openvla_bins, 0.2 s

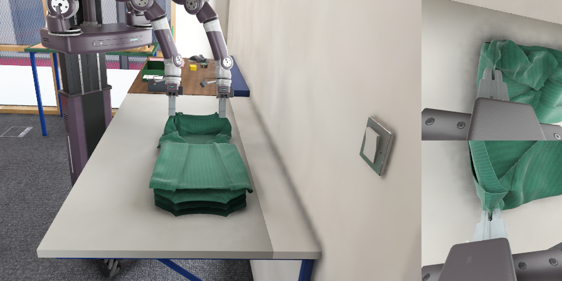R -167 -119 1540, -3 100 7, 5 7 -100, 4. L 49 -110 1550, -3 100 7, 6 7 -100, 2. Base. Camera 632, 5 -91 -41

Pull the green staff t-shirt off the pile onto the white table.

127 135 146 122 129 128 14 127 136 146 121 127 126 0 128 128 128
